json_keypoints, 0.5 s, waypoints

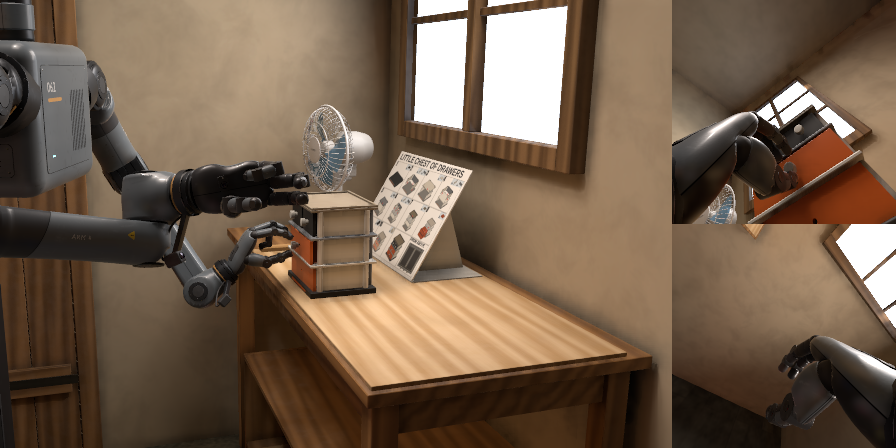R 518 -356 1098, 52 -84 12, 83 53 15, 50, tips 17 14 124, 27 80 125, 6 80 125, -13 40 67. L 485 346 863, 96 28 -1, -1 0 -100, 24, tips 17 -26 123, 25 -67 124, 6 -67 125, -13 -40 67. Base. Camera 590 -1274 1262, 1 98 -21, 100 0 1
{"right": {"points": [455.2, -255.0, 1083.3, 488.7, -375.0, 1092.7, 546.8, -337.8, 1102.9], "thumb": [17.0, 13.7, 123.6], "index": [26.5, 79.8, 124.9], "middle": [5.6, 80.0, 124.6], "ring": [-13.1, 40.2, 67.0]}, "left": {"points": [369.3, 312.3, 863.8, 484.4, 345.5, 840.7, 484.7, 345.7, 885.0], "thumb": [17.0, -26.1, 123.4], "index": [25.3, -66.7, 124.5], "middle": [5.6, -67.2, 124.7], "ring": [-13.1, -40.1, 66.6]}, "base": [0.0, 0.0, 0.000]}

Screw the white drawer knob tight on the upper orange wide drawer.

{"right": {"points": [455.3, -255.1, 1083.2, 488.9, -375.1, 1092.7, 546.7, -338.0, 1102.9], "thumb": [17.1, 14.2, 123.6], "index": [26.6, 79.5, 124.9], "middle": [5.6, 80.4, 124.5], "ring": [-13.1, 40.2, 67.1]}, "left": {"points": [380.0, 314.2, 863.7, 496.5, 343.2, 841.6, 493.0, 355.8, 883.9], "thumb": [16.2, -26.3, 123.4], "index": [25.6, -66.3, 124.5], "middle": [5.6, -67.4, 124.7], "ring": [-13.3, -39.9, 66.2]}, "base": [-0.1, 0.1, 0.000]}
